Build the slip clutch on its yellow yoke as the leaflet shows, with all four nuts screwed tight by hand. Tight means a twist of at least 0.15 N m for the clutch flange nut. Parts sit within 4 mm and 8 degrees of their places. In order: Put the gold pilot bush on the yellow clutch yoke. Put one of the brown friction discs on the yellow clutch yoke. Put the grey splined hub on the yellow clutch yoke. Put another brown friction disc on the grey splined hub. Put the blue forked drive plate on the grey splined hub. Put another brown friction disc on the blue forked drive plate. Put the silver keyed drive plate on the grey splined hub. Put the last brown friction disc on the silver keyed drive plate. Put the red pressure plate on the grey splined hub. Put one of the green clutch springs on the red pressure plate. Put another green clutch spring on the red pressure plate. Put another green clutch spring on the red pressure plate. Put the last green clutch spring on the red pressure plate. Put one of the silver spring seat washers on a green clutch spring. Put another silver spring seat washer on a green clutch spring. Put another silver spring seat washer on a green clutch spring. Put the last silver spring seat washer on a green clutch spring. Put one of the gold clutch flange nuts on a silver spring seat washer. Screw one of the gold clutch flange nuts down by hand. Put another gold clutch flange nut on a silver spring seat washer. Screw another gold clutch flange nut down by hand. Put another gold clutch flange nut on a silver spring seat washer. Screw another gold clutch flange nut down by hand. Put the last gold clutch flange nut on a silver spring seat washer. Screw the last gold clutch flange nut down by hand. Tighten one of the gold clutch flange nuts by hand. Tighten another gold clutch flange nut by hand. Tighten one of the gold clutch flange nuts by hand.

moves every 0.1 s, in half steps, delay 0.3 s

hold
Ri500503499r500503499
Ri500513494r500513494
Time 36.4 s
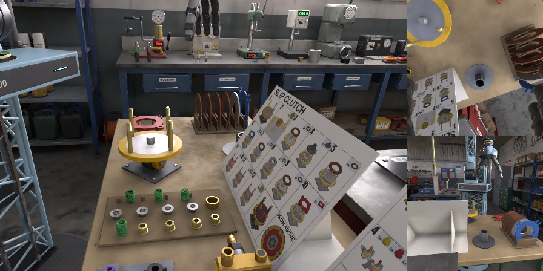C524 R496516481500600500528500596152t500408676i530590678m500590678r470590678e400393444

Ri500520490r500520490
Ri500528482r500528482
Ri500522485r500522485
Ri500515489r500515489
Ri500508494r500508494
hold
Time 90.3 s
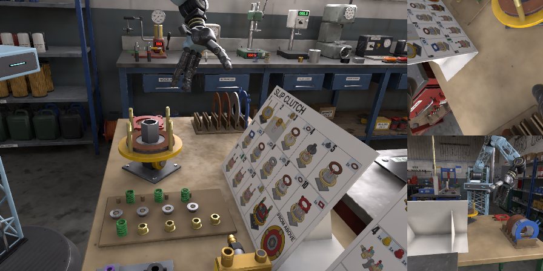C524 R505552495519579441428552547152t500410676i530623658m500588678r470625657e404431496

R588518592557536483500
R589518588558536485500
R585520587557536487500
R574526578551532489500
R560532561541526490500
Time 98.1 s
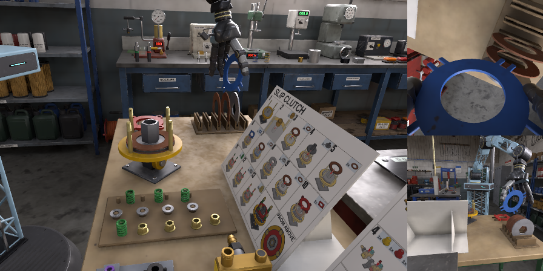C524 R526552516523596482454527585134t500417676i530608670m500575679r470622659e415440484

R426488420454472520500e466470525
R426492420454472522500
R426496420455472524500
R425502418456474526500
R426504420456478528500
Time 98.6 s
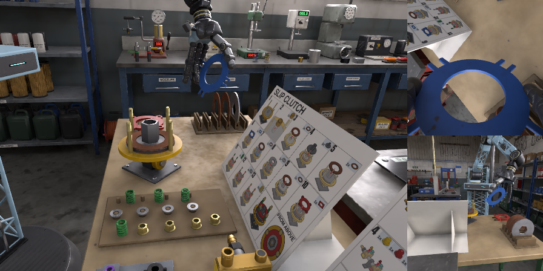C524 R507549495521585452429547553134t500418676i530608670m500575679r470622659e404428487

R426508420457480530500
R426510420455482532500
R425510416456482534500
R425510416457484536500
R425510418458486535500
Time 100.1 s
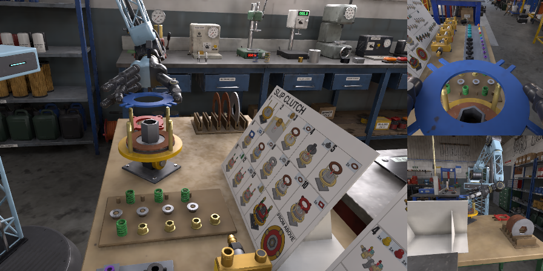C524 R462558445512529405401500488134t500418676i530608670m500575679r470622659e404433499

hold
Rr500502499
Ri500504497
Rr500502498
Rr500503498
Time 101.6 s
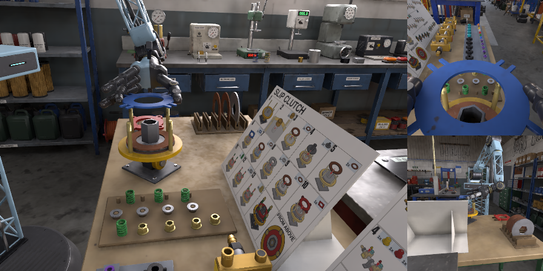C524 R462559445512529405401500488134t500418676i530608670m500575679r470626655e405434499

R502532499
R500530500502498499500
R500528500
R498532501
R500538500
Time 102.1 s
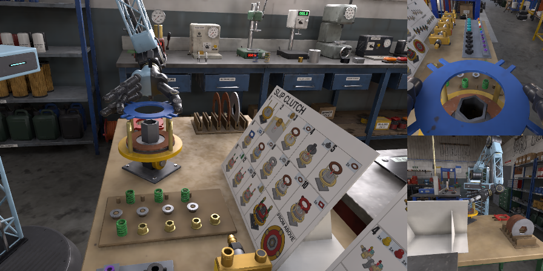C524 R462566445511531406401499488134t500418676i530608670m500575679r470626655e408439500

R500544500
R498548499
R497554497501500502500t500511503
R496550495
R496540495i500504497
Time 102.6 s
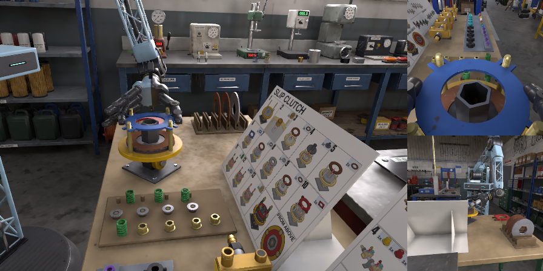C524 R462575445512532406401500487135t500418676i530608670m500576679r470626655e412445502

R501540489i500504497
R504532486i500504497
R504520486i500504497
Ri500504497
Ri500504497
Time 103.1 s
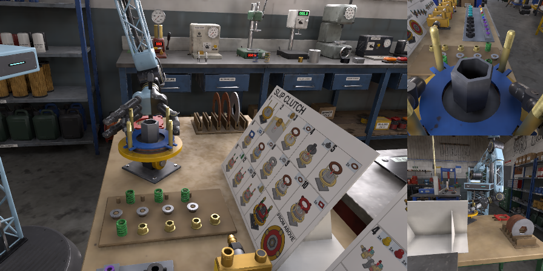C524 R461584446512533407401499487111t500422677i530615665m500557680r470626655e415452504

Ri500504497m500491501
Ri500504497
R502518487t500505502m500493501
Rt500501501i500499500m500497501
R502516491t500499500i500498502m500500501
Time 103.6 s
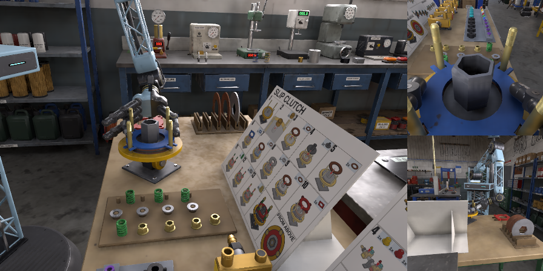C524 R462585446513532406401499486112t500423677i530621660m500558680r470626655e416453504

R499514498t500499500
R498508507t500499500m500501501
R498500509
R500486506t500498500m500503501
R500462506t500495500i500502498m500511500
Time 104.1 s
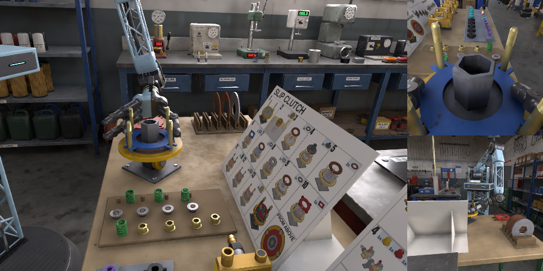C524 R462585446513532406401498486115t500420677i530621661m500559680r470626655e416454505

R501440502t500494499i500504497m500519498r500499501
R500422500t500492499i500504496m500524497
R500416500t500494500i500505496m500520497
R504416507505504494500t500493500m500510499r500499501
R512422519513508488500t500497500i500502498m500502500
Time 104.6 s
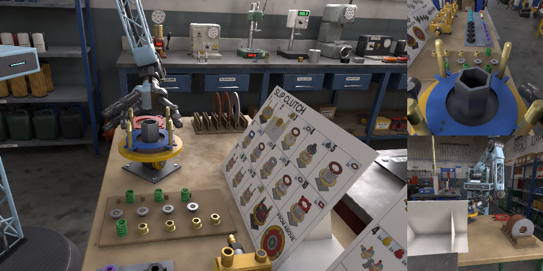C524 R462576447512532406401499487136t500415677i530621661m500574680r470626656e413448504

R529440541526512475500
R545462566536518466500t500502499
R558480587544522460500t500502499
R565492599550524458500
R567498603552528457500
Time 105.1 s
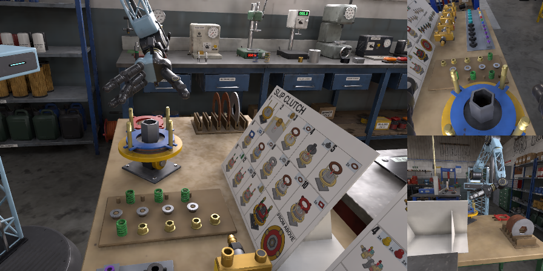C524 R466558454511543411401513494152t500408676i530624657m500588678r470625657e402430497

R568502603552530459500
R568508603554534463500
R568510603555536467500
R568512601556538471500
R568514601556540473500
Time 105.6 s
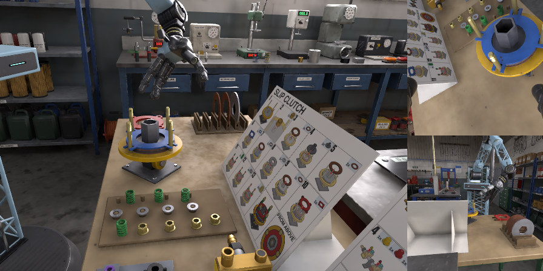C524 R483557480513573433415544531152t500410676i530624657m500588678r470625657e399424492

R568514603556542477500
R568514603557544481500
R568516601556546485500
R567516597555544488500
R556524583549538489500
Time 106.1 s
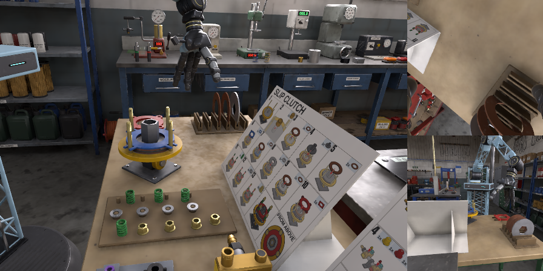C524 R501560508515593468447535577152t500410676i530624657m500588678r470625657e404428488

R543532566539530490500
R527532540525520494500
R511528522513508496500
R504516507508502498500
R498508501
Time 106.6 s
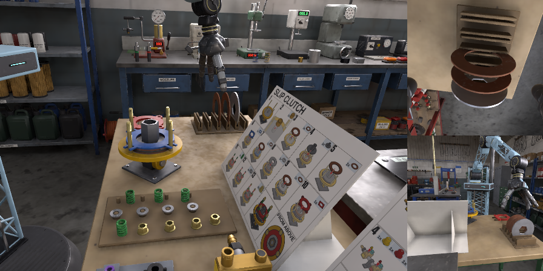C524 R515566529519598500480504598152t500410675i530624657m500588678r470625657e413437483

hold
hold
R499500498
hold
hold
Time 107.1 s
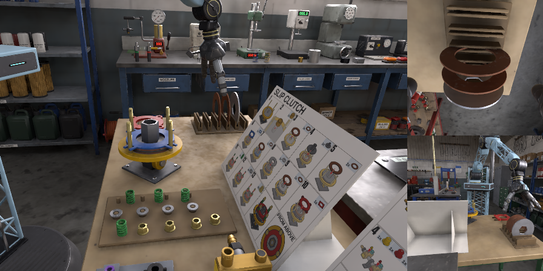C524 R516569531520598504482500598152t500410675i530624657m500588678r470625657e415439482

R499502498
hold
hold
hold
R498510499
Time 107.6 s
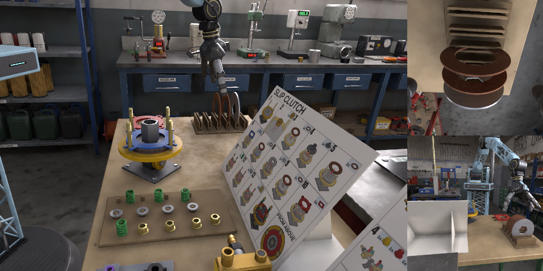C524 R516569531520598504482500598152t500410675i530624657m500588678r470625657e415439482

R498524501
R498548501
R498564501
R498572501
R500572500
R500564500499500498500
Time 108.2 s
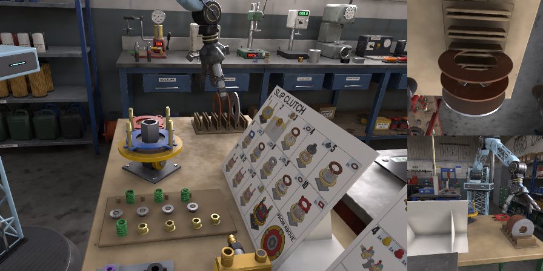C524 R516574531520598504482500598152t500410675i530624657m500588678r470625657e417442483

R500552500
R498534501
R499518498
R499506498500500500500
R500502500
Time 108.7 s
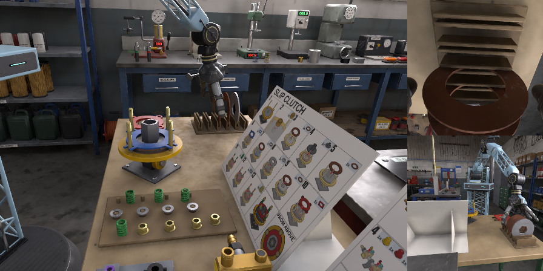C524 R516591531520598504482500598152t500410675i530624657m500588678r470625657e422451486

hold
hold
hold
hold
hold
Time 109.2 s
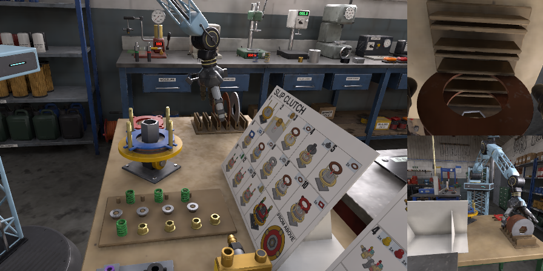C524 R516594531520598503482500598152t500410675i530624657m500588678r470625657e422453486

R498498501
hold
hold
R500500500
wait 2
R502500499
hold
R502500499
hold
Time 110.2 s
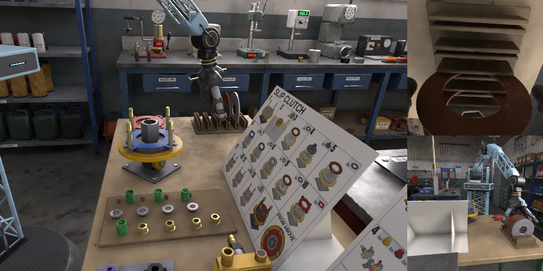C524 R516594531520598503482500598152t500410675i530624657m500588678r470625657e422452487

hold
Rt500499499i500502498m500498500r500501499
Rm500494501
hold
Rt500500499m500494501r500501499
Rt500501500m500494501
Rt500502500m500495501
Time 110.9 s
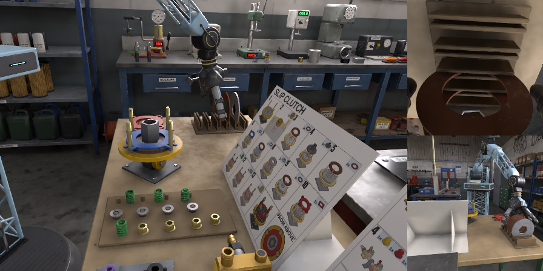C524 R516594531520598503482500598151t500410675i530626655m500584678r470626656e423453486

Rt500503500m500495500
Rm500495500
Rt500503501
Rt500505501m500495500
Rt500505501m500495500
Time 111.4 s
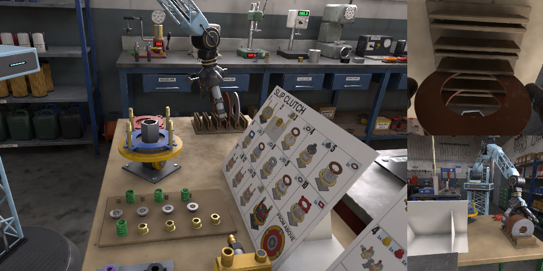C524 R516594531520598504482500598141t500412675i530626655m500577679r470626655e423453486

Rm500494500
R500496500m500493500
R500486500t500504500
R500472500t500505501m500493501
R500450500t500506501
R499430498t500507501
R496418495496498501500
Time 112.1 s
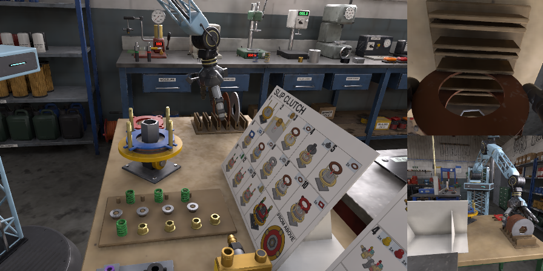C524 R516593531520598503482500598135t500415675i530626655m500573678r470626655e422452486

R490418486492494502500
R478430467480484504500
R463442446469476507500
R450456425455466509500
R439464410447458512500e457460536
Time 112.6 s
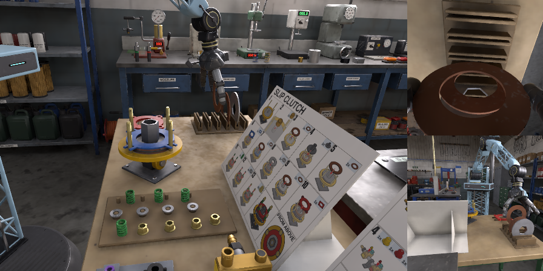C524 R515576530520598502480502598134t500417674i530626655m500575678r470626655e417442484

R435468403442456515500e457464538
R435468403441458518500
R437470400442460522500
R435472401441462526500
R435470401440464531500
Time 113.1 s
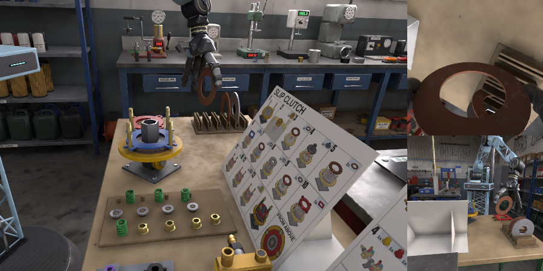C524 R502564510517594471450534580134t500417674i530626655m500575678r470626655e407431489

R435472401441466532500
R436478398442468536500
R433484397443472538500
R434490399442476543500
R434496399442480544500
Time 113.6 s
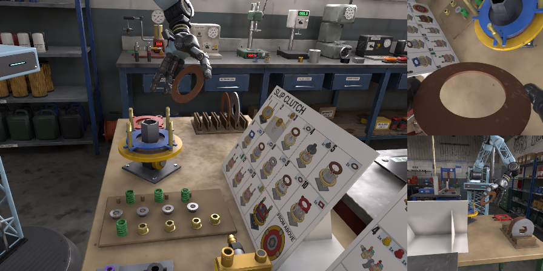C524 R485556484514573434419547534134t500417674i530626655m500575678r470626655e400425494

R437504400445484546500
R440510405450486542500
R453518426460490533500
R465526448471492521500
R481528472483496512500
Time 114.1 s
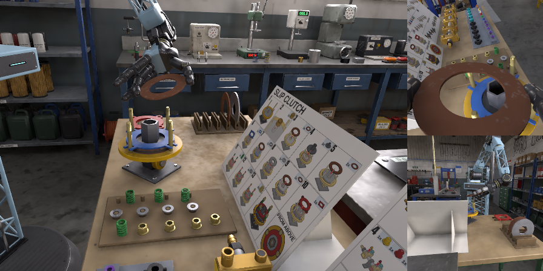C524 R468553457511539409402520497134t500417674i530626655m500575678r470626655e401429499

R492524488
R497514497
hold
R500500500
hold
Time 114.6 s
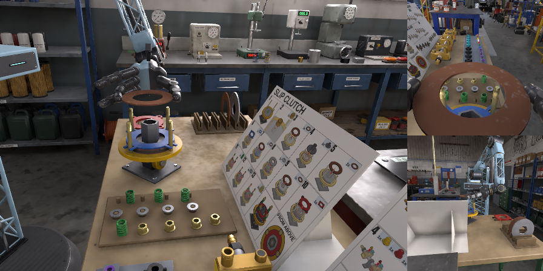C524 R461558445512520403401500488134t500417674i530626655m500575678r470626655e406438504

hold
hold
R500506500
R502512499
R503524497
R503532497501500502500
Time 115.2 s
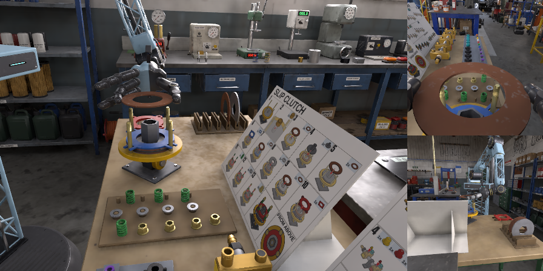C524 R461559445511520403401500489134t500417674i530626655m500575678r470626655e406439504

R503540497
R502544499
R501546498500500500500
R499548498
R499548498
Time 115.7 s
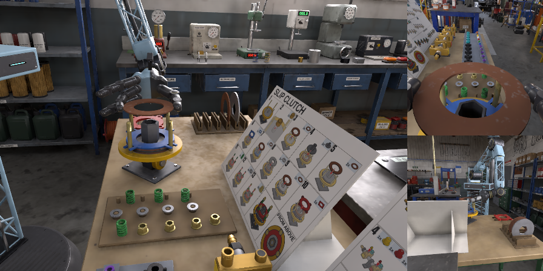C524 R462566445511520403401499489134t500417674i530626655m500575678r470626655e410445505

R499550498
R499548498
R499544498
R498536499
R498528499
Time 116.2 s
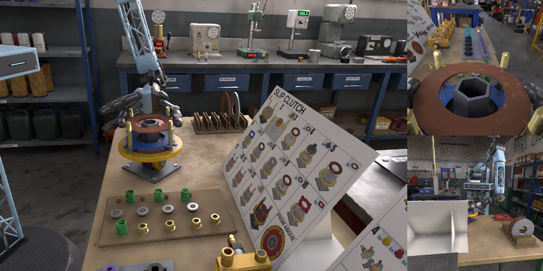C524 R462578445511520403401499489134t500417674i530626655m500575678r470626655e415455508

R499518498
R499510498
hold
hold
hold
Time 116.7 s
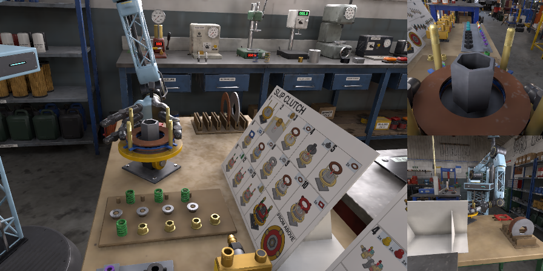C524 R462587445511520403401499489134t500417674i530626655m500575678r470626655e418463509

Rt500502501m500496501
Rt500501500m500499500
Rt500499500m500501500
hold
Rt500499500m500501500
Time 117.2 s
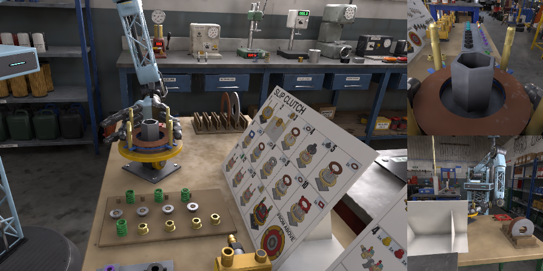C524 R462587445511520403401500489135t500417674i530626655m500575678r470626655e418463509

Rt500499500
Rt500495500m500505500
Rt500495501i500499501m500509500r500499501
R498500501t500494502m500509500
R499498502t500498503i500499502
R497496509r500499501
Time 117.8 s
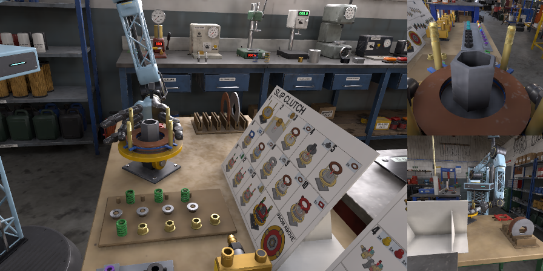C524 R462587445511520403401500489145t500412673i530626655m500580678r470626655e418463509

R494492514t500505503
R491484513t500507503
R495476506t500507503
R498458499
R499438498
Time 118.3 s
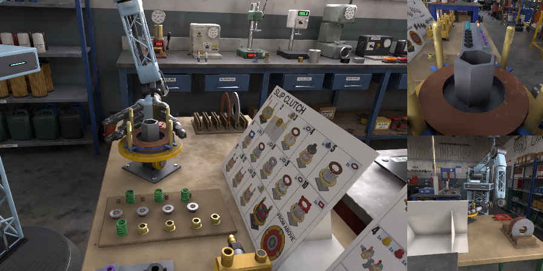C524 R462586447510520403401499489152t500407675i530624657m500587678r470625657e418463510

R498420499
R498412499
R506412505505502494500
R515420516513504488500t500501500
R535438540525508478500t500499499
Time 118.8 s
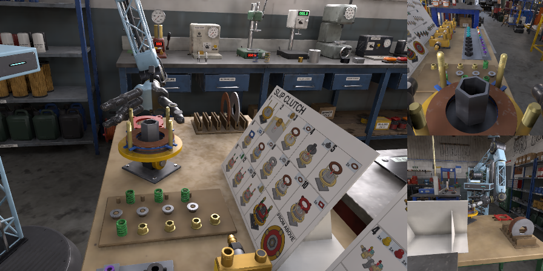C524 R462573448511520403401499488152t500411677i530624658m500587678r470625657e413452509

R552460562534512469500t500498498
R568478580543514462500
R577490590548516458500
R581494595550520458500
R581494597551522460500
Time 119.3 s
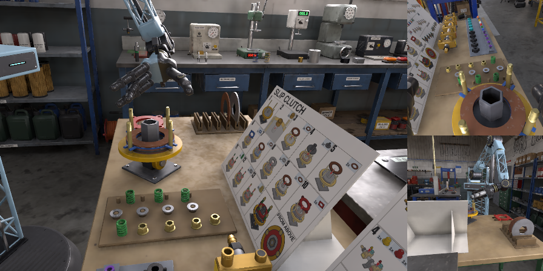C524 R470557457510537408402518497152t500411677i530624658m500587678r470625657e404435502

R581496595550524464500
R582496592551528468500
R583498594553530469500
R583498594553532469500
R580498593552534472500
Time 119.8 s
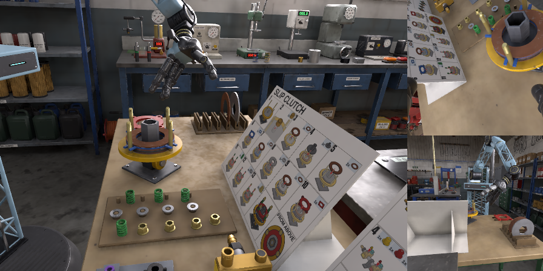C524 R491557482512569429417546530152t500410676i530624658m500587678r470625657e403431497

R580500593553534476500
R582502592554536479500
R582500592554538484500
R581502590554540486500
R579504589553540488500
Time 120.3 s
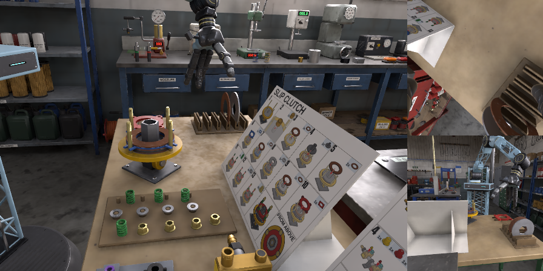C524 R512557508515591461444540573152t500410676i530624658m500587678r470625657e410435491

R569512575547534490500
R554522561537526491500
R532528538524516495500
R515524521513508496500
R504514505
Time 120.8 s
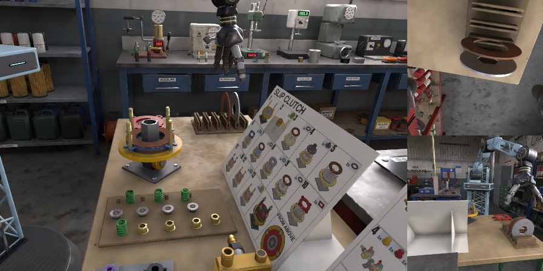C524 R531558530518598497477508597152t500410676i530624658m500587678r470625657e420448486

hold
R499502498
hold
hold
R500500500
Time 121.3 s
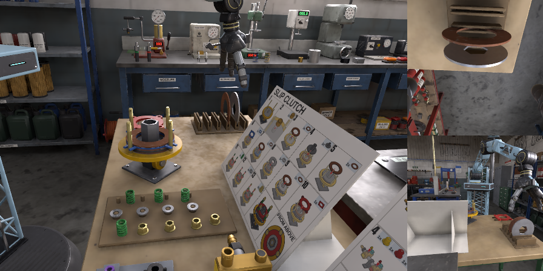C524 R535562534520598504483500598152t500410676i530624658m500587678r470625657e423452485

R500506500502500501500
R500516500507500502500
R499534498513500502500
R499552496518498503500
R499568496520498504500
R499578496520500502500
R499582498515500502500
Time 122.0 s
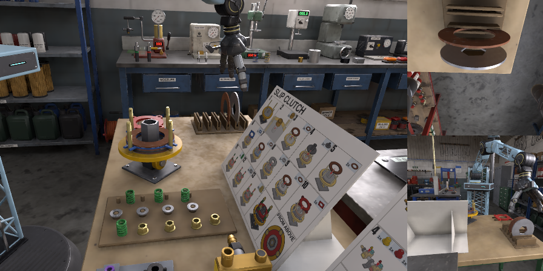C524 R535565535519598508483495598152t500410676i530624658m500587678r470625657e424454483

R498578501
R498570501504500501500
R498556501
R499538498
R500524500
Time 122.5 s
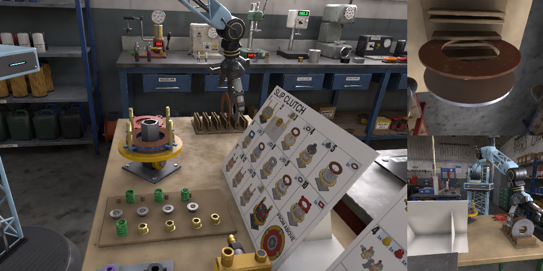C524 R535585534517596521482482597152t500410676i530624658m500587678r470625657e431464475

R500512500
hold
hold
R500500500
hold
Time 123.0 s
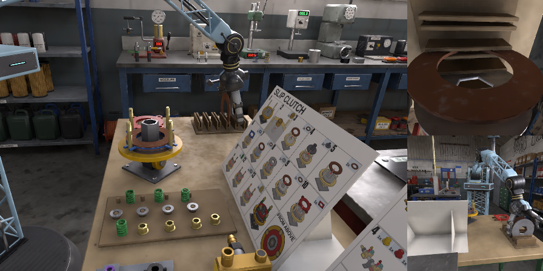C524 R534594535517596522482481597152t500410676i530624658m500587678r470625657e433470475

Rt500504500m500496500
Rt500508500m500492500
Rt500510500m500489500
Rt500506501i500501499m500498501
Rt500504502i500499500m500491503r500498501
Rt500511503i500496503m500479504r500495504
Rt500520504i500494505m500466503r500493506
